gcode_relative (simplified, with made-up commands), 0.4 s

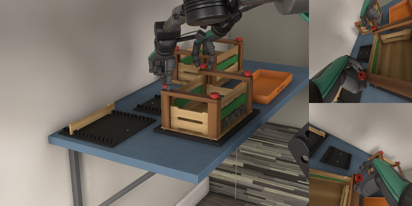R 517 -128 158, -1 1 -100, 95 -30 -1, 35, tips 15 21 124, 24 72 125, 6 72 125, -10 40 66, -21 39 60. L 518 123 159, 0 1 -100, -65 76 0, 36, tips 14 -21 125, 24 -72 126, 6 -72 126, -10 -40 66, -22 -39 60. Base. Camera -284 1435 667, 51 -79 -35, -84 -54 -3

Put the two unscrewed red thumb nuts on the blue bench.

T1 G91 G1 X0.6 Y-0.2 Z0.1 A-0.2 B-0.3 C-33.6 S35.4
T2 G91 G1 X0.8 Y0.4 Z-0.1 A-0.3 B-0.2 C-33.3 S36.3
